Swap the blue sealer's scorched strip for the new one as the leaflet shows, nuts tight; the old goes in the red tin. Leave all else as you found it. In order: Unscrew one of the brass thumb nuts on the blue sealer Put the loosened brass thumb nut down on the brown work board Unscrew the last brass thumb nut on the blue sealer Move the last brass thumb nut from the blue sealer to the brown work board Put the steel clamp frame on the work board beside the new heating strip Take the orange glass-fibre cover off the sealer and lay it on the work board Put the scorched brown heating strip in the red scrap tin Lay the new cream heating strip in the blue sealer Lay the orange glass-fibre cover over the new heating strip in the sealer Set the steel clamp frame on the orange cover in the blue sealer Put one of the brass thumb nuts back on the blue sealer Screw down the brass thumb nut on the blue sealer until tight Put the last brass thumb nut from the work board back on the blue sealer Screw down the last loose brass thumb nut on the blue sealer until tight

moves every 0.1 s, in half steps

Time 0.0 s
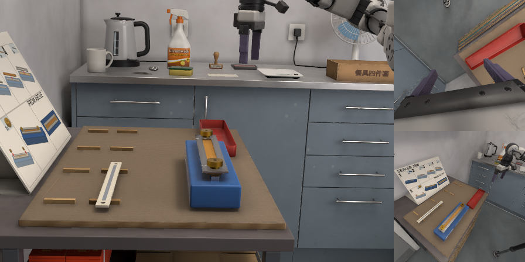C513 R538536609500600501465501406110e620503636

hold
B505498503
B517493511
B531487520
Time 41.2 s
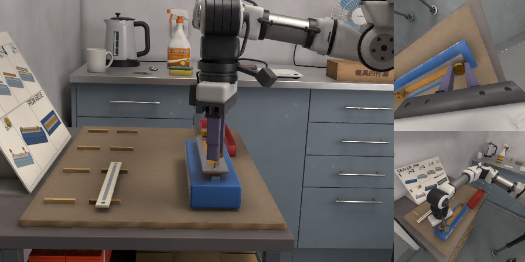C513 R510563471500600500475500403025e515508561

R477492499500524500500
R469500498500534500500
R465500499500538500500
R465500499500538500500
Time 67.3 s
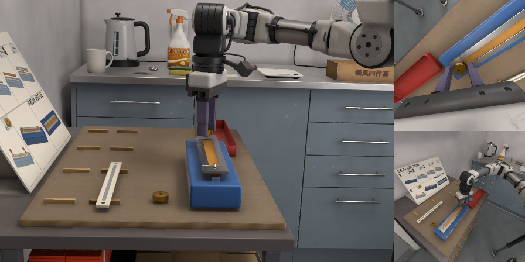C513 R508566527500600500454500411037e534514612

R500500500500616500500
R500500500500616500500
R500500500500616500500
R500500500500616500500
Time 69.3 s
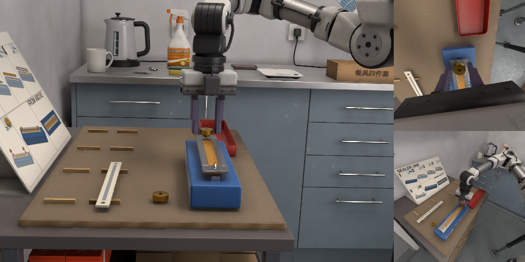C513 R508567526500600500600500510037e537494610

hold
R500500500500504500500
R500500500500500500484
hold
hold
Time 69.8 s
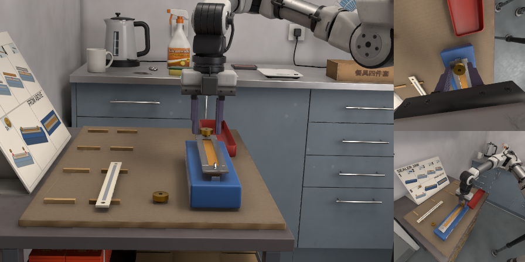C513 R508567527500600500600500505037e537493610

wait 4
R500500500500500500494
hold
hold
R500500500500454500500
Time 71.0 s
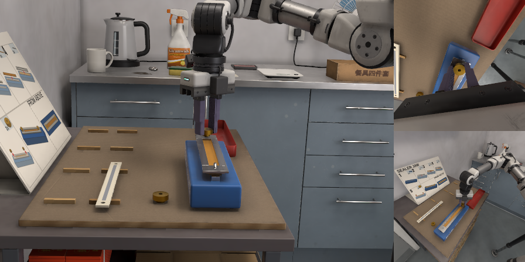C513 R508566527500600500571500570025e536498611

R500500500498384499500
R502500501498384499500
R502500501500384500500
R502500501500384500500e497524503
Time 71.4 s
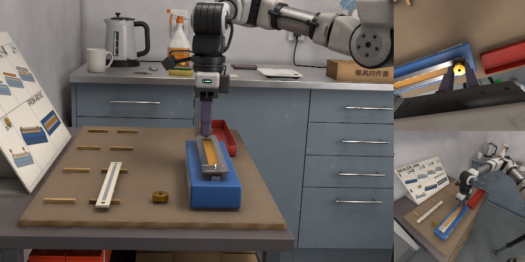C513 R508566526500600500506500600025e535503611

R502500501498384499500
R502500501498384499500
R502500501498384499500
R501500503498382499500
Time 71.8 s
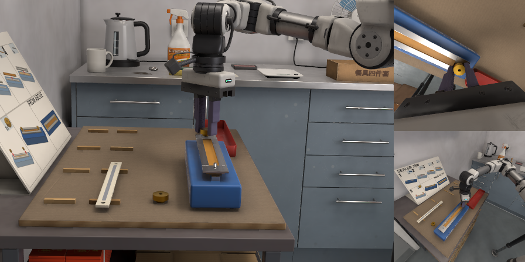C513 R508566526500600500423500563025e534507612

R501500503498382499500
R501500503498384499500
R501500503500384500500e499524504
R501500503500384500500
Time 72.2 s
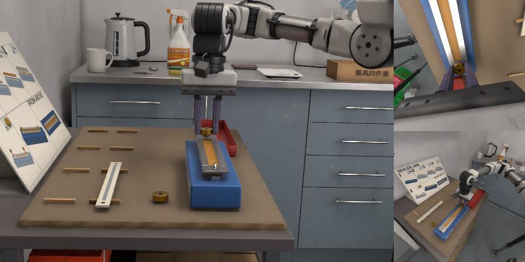C513 R508566526500600500401500484025e534511612

R499500502500384500500
R499500502500384500500
R499500502498384499500
R499500502498384499500
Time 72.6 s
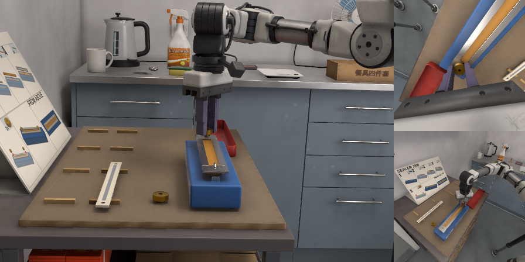C513 R508566526500600500437501422025e534514612

R499500502497384501500
R499500502499384502500
R499500502499384502500e499518497
R499502502500384500500
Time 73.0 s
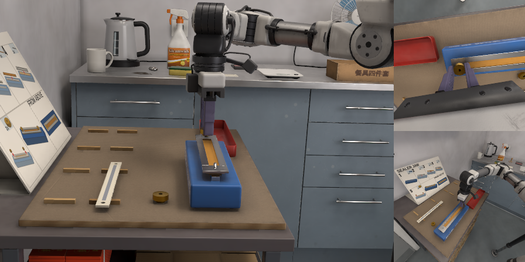C513 R508566526500600500526500403025e533516612

R498500499500392500515
R500500500498430499512
R500500500498472499500
hold
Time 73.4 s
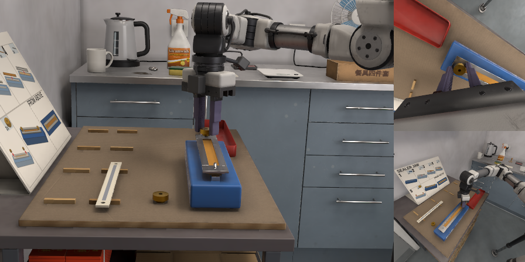C513 R508566527500600500570500429037e533518612

hold
hold
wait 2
R500500500500546500500
R500500500502592501500
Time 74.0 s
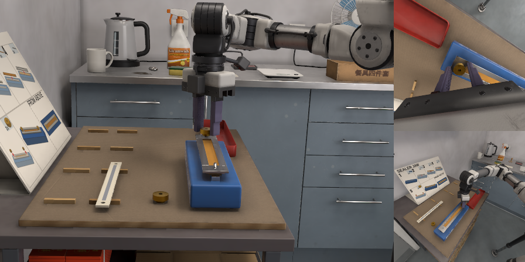C513 R508566526500600500562500421037e533518612

R500500500502614501500
R500500500500616500500
R500500500500618500500e503494505
R500500500500616500500
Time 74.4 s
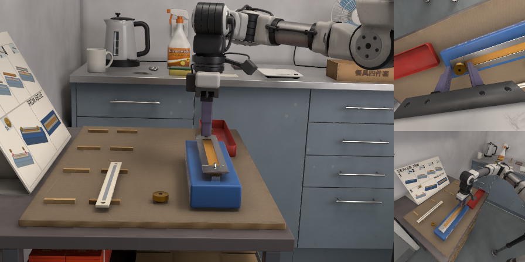C513 R508566527500600500483500401037e534515612

R500500500500616500500
R500500500500616500500
R500500500501616498500
R500500500501616498500
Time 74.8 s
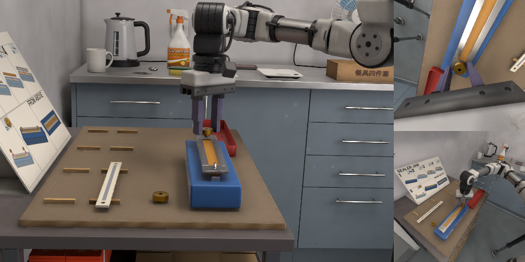C513 R508566527500600500422500438037e534512612

R500500500500616500500
R500500500500616500500e502492501
R500500500500616500500
R500500500500616500500
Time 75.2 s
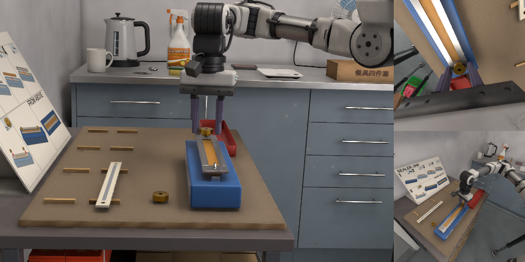C513 R508566527500600500401500516037e534510612

R500500500502616501500
R500500500501616498500
R500500500500616500500
R500500500500616500500
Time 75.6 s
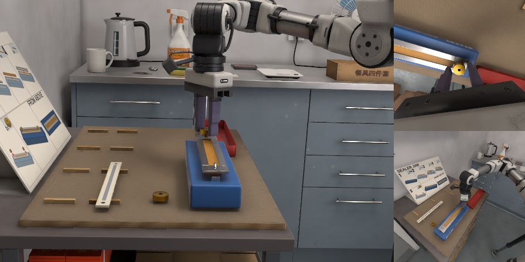C513 R508566527500600500455500589037e535505612

R500498500500616500500
R500500500501616498500e501484496
R500500500503616499500
R500500500500616500500
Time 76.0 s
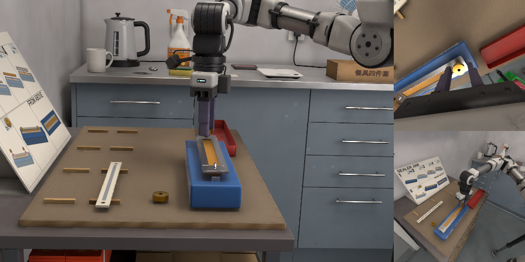C513 R508566527500600500536500593037e535501611

R500498500500616500500
R500500500500616500500
R500500500501616498500e503478492
R500500500501610498500
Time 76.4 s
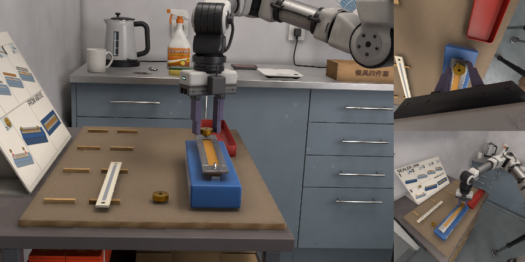C513 R508566526500600500594500535037e536496611

R500500500500570500500
R500500500500528500500
R500500500500504500500
R500500500500500500484
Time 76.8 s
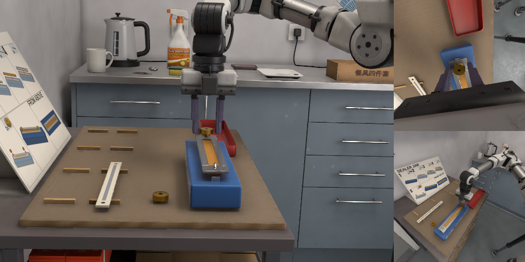C513 R508566526500600500600500504037e537493610

R500500500
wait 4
R500500500500500500494
hold
hold
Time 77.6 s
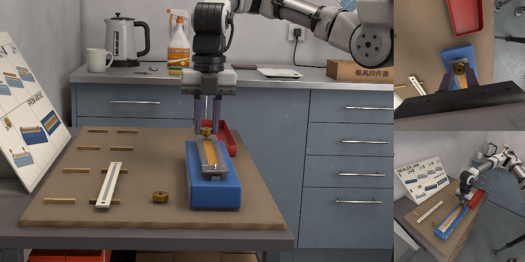C513 R508566526500600500600500504025e537494610

R500500500500452500500
R500500500500406500500
R500500500500386500500e494530506
R500500500500386500500
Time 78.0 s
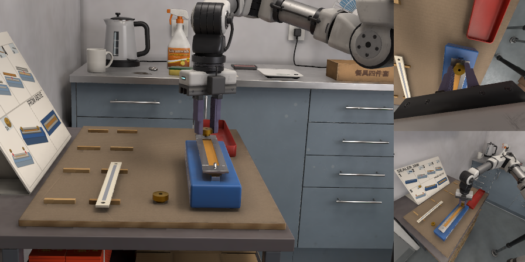C513 R508566526500600500584500554025e536497611

R500500500499384502500
R500500500499384502500
R500500500500384500500e496528505
R500500500498384499500
